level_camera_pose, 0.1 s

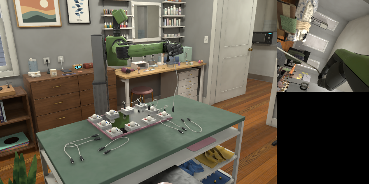R 189 163 1241, -44 14 -88, 86 -22 -47, 1, tips 14 35 125, 16 57 127, 6 45 65, -10 42 59. Base. Camera 1415, -1 29 96, 100 2 0
R547541560456514412586478453001t500500500i500500500m500500500r500500500 B500500500

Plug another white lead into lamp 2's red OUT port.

R547537560456514412586478453000t501510497i501491498
